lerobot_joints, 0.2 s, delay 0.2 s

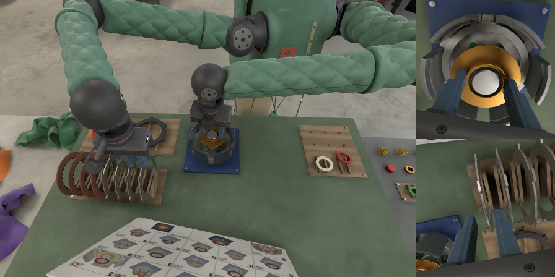R joints 20 109 -12 110 109 -92 33, 545 -675 168, 0 0 -100, -31 -95 0, 22. L joints 107 -18 -89 88 -74 86 -103, 458 -457 97, 0 0 -100, 47 88 0, 48. Torso joints 475. Camera 839 -536 629, -56 10 -82, 24 97 -5
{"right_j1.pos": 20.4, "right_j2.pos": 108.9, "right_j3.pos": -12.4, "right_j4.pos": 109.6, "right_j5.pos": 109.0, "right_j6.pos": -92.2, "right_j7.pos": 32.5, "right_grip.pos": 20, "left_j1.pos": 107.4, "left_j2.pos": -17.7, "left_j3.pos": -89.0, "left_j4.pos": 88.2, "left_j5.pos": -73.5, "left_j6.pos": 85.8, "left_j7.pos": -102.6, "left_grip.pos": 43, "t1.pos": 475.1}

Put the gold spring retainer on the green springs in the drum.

{"right_j1.pos": 20.5, "right_j2.pos": 108.9, "right_j3.pos": -12.5, "right_j4.pos": 109.6, "right_j5.pos": 109.0, "right_j6.pos": -92.1, "right_j7.pos": 32.5, "right_grip.pos": 20, "left_j1.pos": 106.7, "left_j2.pos": -17.9, "left_j3.pos": -89.8, "left_j4.pos": 88.5, "left_j5.pos": -74.2, "left_j6.pos": 85.0, "left_j7.pos": -102.3, "left_grip.pos": 35, "t1.pos": 475.2}
